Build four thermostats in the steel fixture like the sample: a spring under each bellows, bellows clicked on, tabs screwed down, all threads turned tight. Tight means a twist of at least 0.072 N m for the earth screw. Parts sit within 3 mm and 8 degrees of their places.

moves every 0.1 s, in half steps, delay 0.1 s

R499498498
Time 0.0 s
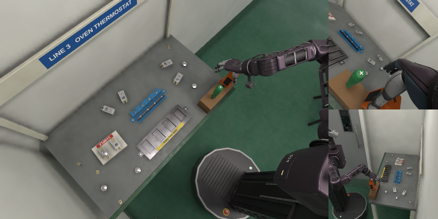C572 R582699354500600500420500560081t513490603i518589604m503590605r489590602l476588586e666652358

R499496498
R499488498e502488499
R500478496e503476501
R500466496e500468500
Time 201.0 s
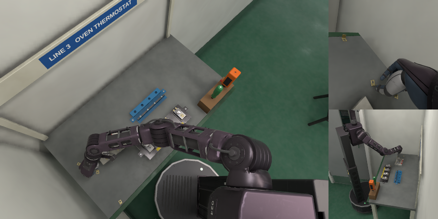C572 R438741256500600500448500415007t513526605i513553605m505537562r492534555l482533550e511680285

hold
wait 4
R504498498
R505498497
hold
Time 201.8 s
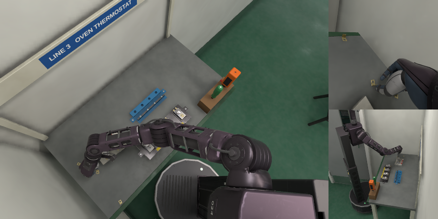C572 R438741256500600500448500415007t513526605i513553605m505537562r492534555l482533550e512680286

hold
hold
R502510499500498500500
R502520499
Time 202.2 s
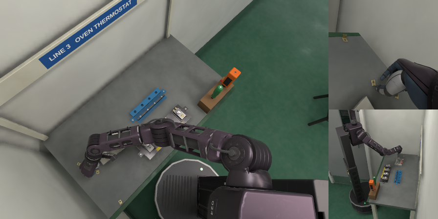C572 R439741256500600500448500415007t513526605i513553605m505537562r492534555l482533550e512680286

R501522497
R501516497
R501510497
hold
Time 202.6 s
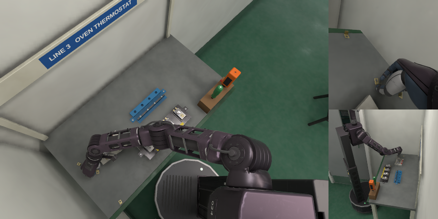C572 R439745256500600500448500414007t513526605i513553605m505537562r492534555l482533550e511681284

R501502497
hold
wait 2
Rt500506500i501495500
hold
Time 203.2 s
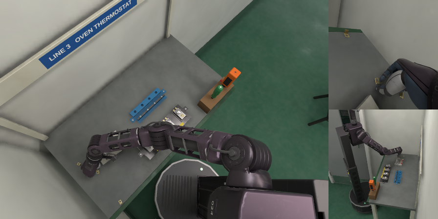C572 R439746256500600500448500414007t513526605i513553605m505537562r492534555l482533550e511681283

Rt500506500i501494500
Rt500506500i500494500
Rt500505500i500495500
Rt500503499i500497499
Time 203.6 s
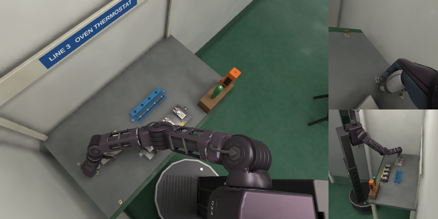C572 R439746256500600500448500414000t513532605i514547606m505537562r492534555l482533550e511681283

Rt500505498i501494498m500500499r500500499l500500499
Rt500506498i501494498m500500498r500500498l500500498
R503486501m500500497
R505462502498502501500t501508498r500500498l501501498
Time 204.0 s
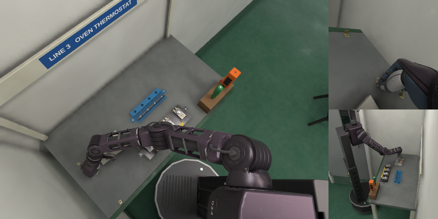C572 R439746256500600500448500414000t512533605i514542605m505537561r492534555l482533549e511681283

R518436509498512501500m500500498r500500498
R542414522500526500500
R569414538500542500500
R593432551500556500500
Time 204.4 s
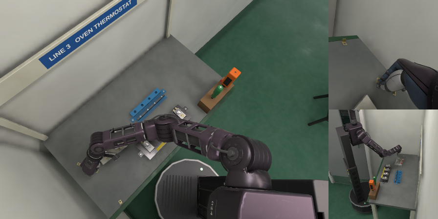C572 R442735258500600500441500419000t512533605i514542605m505537559r492534552l483534547e518682293

R610454559500568500500
R614474563500572500500e642508552
R617488564500574500500e645508531
R618498566499574498500e646504513
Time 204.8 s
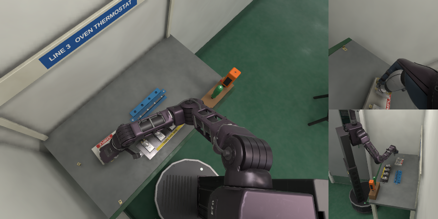C572 R460724268499600500416500446000t512533605i514542605m505537558r492534552l483534547e544683308

R618500568499574498500e644500496
R617502569502574499500
R617502569502576499500
R616502567502576499500
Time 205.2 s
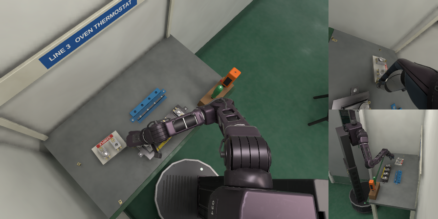C572 R486723283499600499400499500000t512533605i514542605m505537558r492534552l483534547e573684307

R616506567501574497500
R616512567501574497500
R613520566501572497500
R604532561503566496500
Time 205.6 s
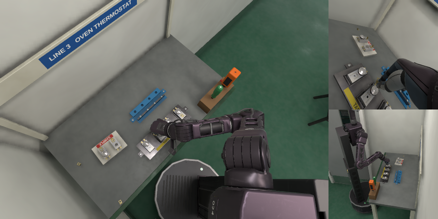C572 R509724296499600499413500549000t512533605i514542605m505537558r492534552l483534547e598681294

R582542547503552496500
R551548529502534499500
R524544513502516499500
R506534504
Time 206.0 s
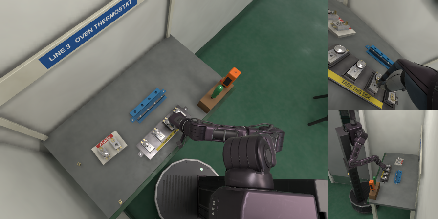C572 R526731306499600500436500577000t512533605i514543605m505537558r492534552l483534547e609680280

R500520500
R499510498
R499506498
hold
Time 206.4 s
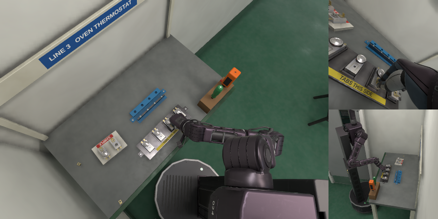C572 R527736306499600500438500578000t512533605i514543605m505537558r492534552l483534547e608681277

hold
hold
hold
R499500498
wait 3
R497500499
R496502500
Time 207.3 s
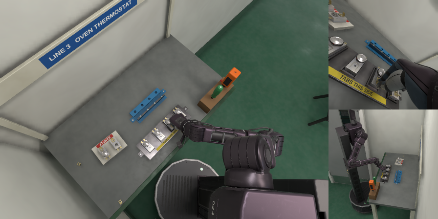C572 R527736306500600500438500578000t512533605i514543605m505537558r492534552l483534547e608681277

hold
R496500497
hold
hold
hold
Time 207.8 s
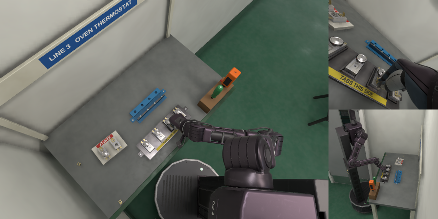C572 R527737306500600500438500578000t512534605i514543605m505537558r492534552l483534547e608681277

R499500498503508501500
R501502497504512500500
R498504496504510500500
R498506496e496504497
R497506499
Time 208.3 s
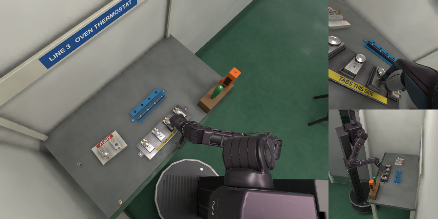C572 R527737306499600502443498582000t512534605i514543605m505537558r492534552l483534547e607683273

hold
R497504499
hold
hold
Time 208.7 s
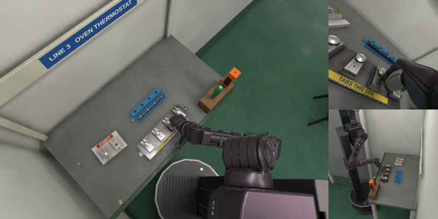C572 R527738306499600503443497582000t512534605i514543605m505537558r492534552l483534547e607683274

R499502498
hold
hold
hold
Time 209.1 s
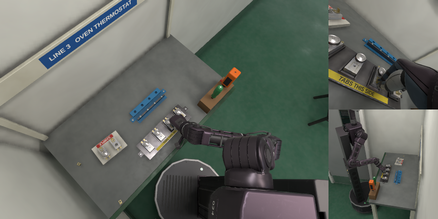C572 R527738306499600503443497582000t512534605i514543605m505537558r492534552l483534547e607683274

R498500496506506495500e492506502
R497498495513510490500e486510502
hold
R497502499505504496500
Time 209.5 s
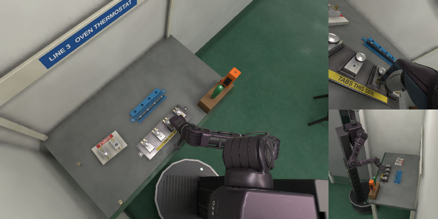C572 R527738306503600507446496584000t512534605i514543605m505537558r492534552l483534547e606684274

hold
R499502498
hold
hold
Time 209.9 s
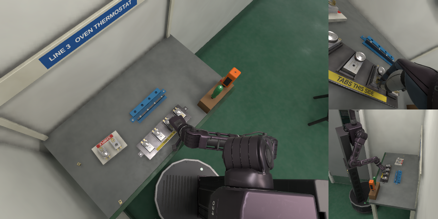C572 R527738306505600508447495585000t512534605i514543605m505537558r492534552l483534547e605685273

hold
hold
hold
R496500497506502490500
R495498498512502483500
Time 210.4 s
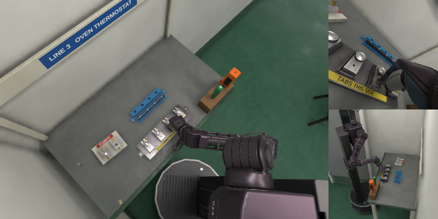C572 R527738306505599509447495585000t512534605i514543605m505537558r492534552l483534547e605685273

R495500498511502486500
hold
R499502498
R499502498
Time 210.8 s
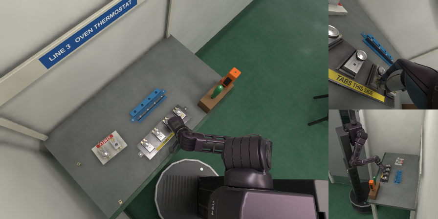C572 R527738306513598514448494585000t512534605i514543605m505537558r492534552l483534547e601688272

hold
hold
hold
hold
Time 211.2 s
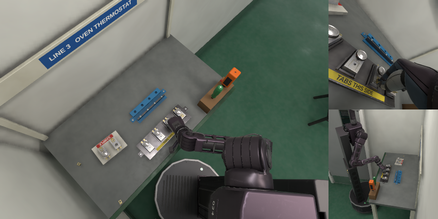C572 R527738306513598514448494585000t512534605i514543605m505537558r492534552l483534547e601688272

hold
Rt501504499i500498499
R499500498t499500500i500501500
Rt500498500i500502501
Rt500496500i499505501
Rt501491499i498513500m500500501r500500501l500500501
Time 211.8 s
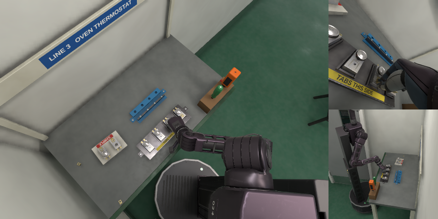C572 R527738306513598514448494585000t512532605i514543606m505537558r492534552l483534547e601688272

Rt501493499i499509499m500500502r500500502
Rt501496499i500505499m500500503
Ri500501500r500500502l500500501
R497490499t500501500l500500501
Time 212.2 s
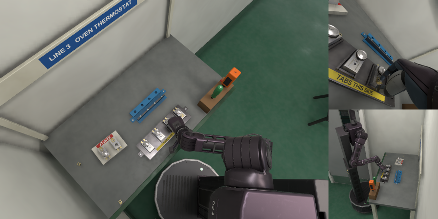C572 R527738306513598514448494585007t512525604i513553605m505537560r492534553l482534548e601688272

R497474499m500500501l500500501
R491462495500498500500e499498516
R480456490498494501500l500499501
R460458481498488501500e475516508
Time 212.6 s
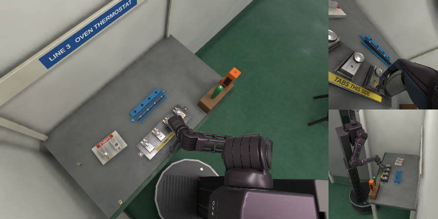C572 R527734306513598514447494585007t513526604i513553606m506537562r492534555l482534549e602687273

R442464475498482501500e455532475
R422476466496476502500e437542457
R410484460496474502500e426542460
R398492458496470502500e418538477
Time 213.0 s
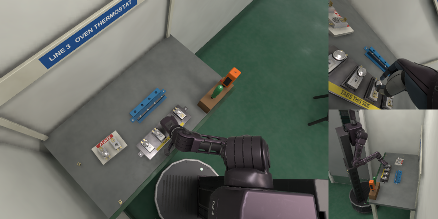C572 R516727302510599514438495578006t513526604i513553606m506537562r492534555l482533550e594693270

R390498455495466503500
R384502451495464503500
R381506450495464503500
R379506449493462503500
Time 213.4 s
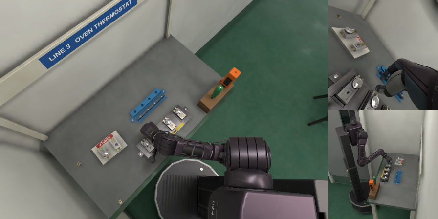C572 R494726293506599513422497562006t513526604i513553606m506537562r492534555l482533550e576699269

R379506449493462503500
R378506447493462503500e399494543
R380506448494464501500e398486542
R379506451494462501500
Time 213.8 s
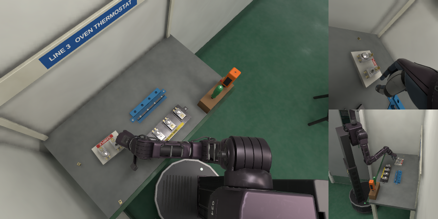C572 R469727283502600509408498540006t513526604i513553606m506537562r492534555l482533550e556700274

R378508447492462502500
R379510446492462502500
R381514446493464499500e390458501
R386520450493464499500e389446504
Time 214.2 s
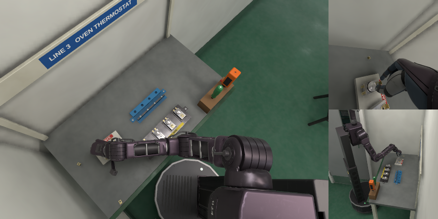C572 R444729273500600505401499515006t513526604i513553606m506537562r492534555l482533550e534696276

R394532457494468501500e394440491
R416538467494474501500e412446478
R446538475496484500500
R473534484498490501500
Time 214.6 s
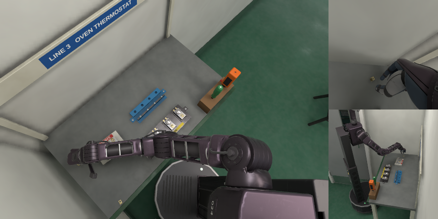C572 R423735265500600501400500492006t513526604i513553606m506537562r492534555l482533550e512684275

R490526494
R498518496
R501510497
R501504497
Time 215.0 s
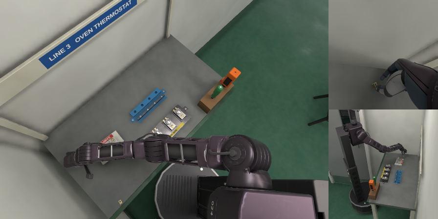C572 R418740263500600501401500487006t513526604i513553606m506537562r492534555l482533550e506680271

hold
R504500498
R504500498
hold
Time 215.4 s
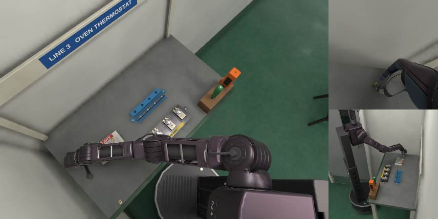C572 R418741263500600500401500487006t513526604i513553606m506537562r492534555l482533550e506680271

hold
hold
hold
R504498498
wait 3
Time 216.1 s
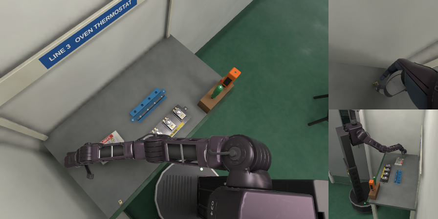C572 R419741263500600500401500488006t513526604i513553606m506537562r492534555l482533550e506680271

R503510496
R504520498498500501500
R504522498
R501516497
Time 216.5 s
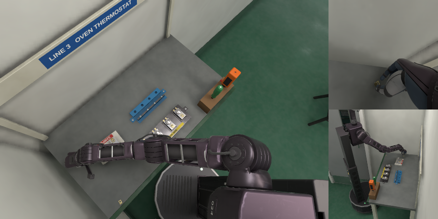C572 R419743263500600500401500487006t513526604i513553606m506537562r492534555l482533550e506680271

R501508497
R501504497
hold
hold
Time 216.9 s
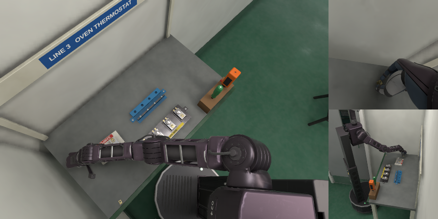C572 R419746263500600500401500488006t513526604i513553606m506537562r492534555l482533550e505679270

hold
Rt500504500i501494500
hold
Rt500504500i501494500
Rt500504500i500494499
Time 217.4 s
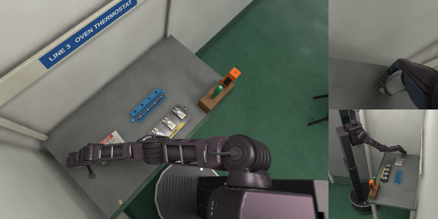C572 R419746263500600500401500488001t513529604i514548606m506537562r492534555l482533550e505679270

Rt500504500i500494499
Rt500504500
R501486497t500505500
R501462497t500503499i500497499
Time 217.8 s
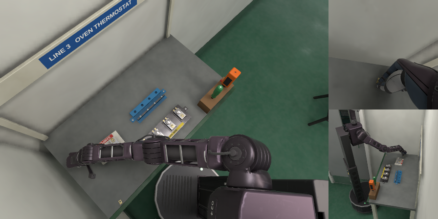C572 R419746263500600500401500488000t513532605i514544605m506537562r492534555l482533550e505679270

R502432499m500500498r499500499l500501498
R502406499t500504498i501494498m500500497r499500498
R504406498i501495499
R501422497m500500498r500500498l500500499
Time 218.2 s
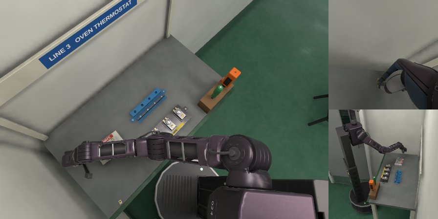C572 R419731263499600500401499488000t512533604i514543605m506537560r491534554l482534548e508682273

R501452497e496490520
R501478497
hold
hold
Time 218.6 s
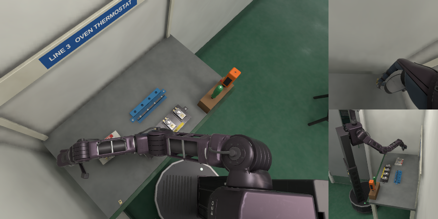C572 R419723263500600500401500488000t512533604i514543605m506537558r491534552l482533548e508681277

B499500499
B493504495
B481511487
Rt501505499r500501499l501500499 B468520478
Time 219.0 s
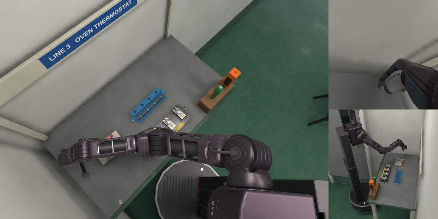C572 R420723263500600500401500488000t512533604i514543605m506537558r491534552l482533547e509681277

B457527471
B450532467
B448533465
B452530467
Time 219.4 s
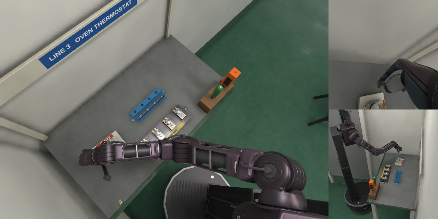C572 R443722262499600500400499497000t513533605i514543606m506537558r492535551l482533547e530681270

B459526471
B468520478
B482511487
hold
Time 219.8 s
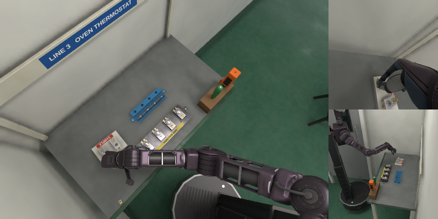C572 R462722261499600500400499504000t513533605i514543606m506537558r492535551l482533547e550681261

hold
R493506503499500498500
hold
hold
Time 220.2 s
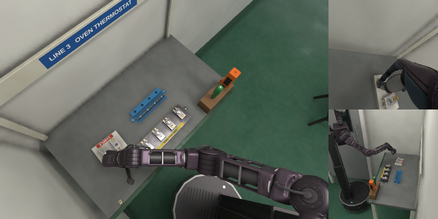C572 R461723262500600499400500505000t513533605i514543606m506537558r492535551l482533547e552680260

hold
Rt502505499
hold
hold
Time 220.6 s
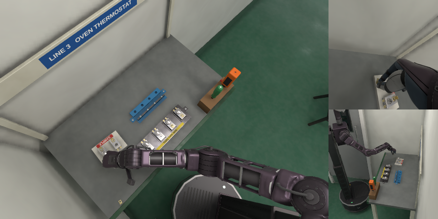C572 R462723261500600500400500505000t513533605i514543606m506537558r492535551l482533547e552680260

hold
R528500513500512500500
R557502531500526500500
R587504552500540500500
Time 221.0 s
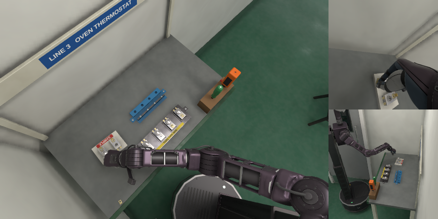C572 R465723263500600499401500510000t513533605i514543606m506537558r492535551l482533547e553681261

R602504562500550500500
R611506567502554499500
R613506566502554499500
R611508567502554499500
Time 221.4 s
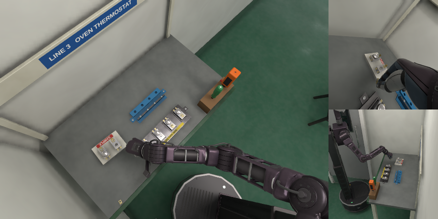C572 R485724276499600500410500543000t513533605i514543606m506537558r492535551l482533547e571690264

R611512567502554499500
R604522561501550497500
R594532557499546498500
R564538538499532498500
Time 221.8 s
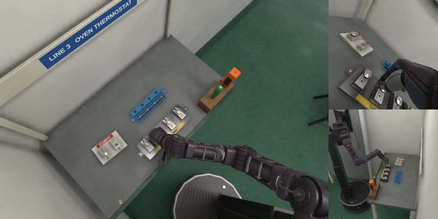C572 R507727289500600500430500572000t513533605i514543606m506537558r492535551l482533547e589695264

R536540520502518499500
R512532506
R503522501502502499500
R499514498
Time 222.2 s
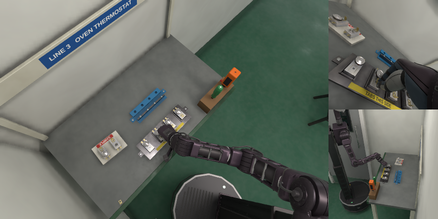C572 R514734293500600500439500579000t513533605i514543606m506537558r492535551l482533547e595697262

R501508497
R499504498
hold
R499500498
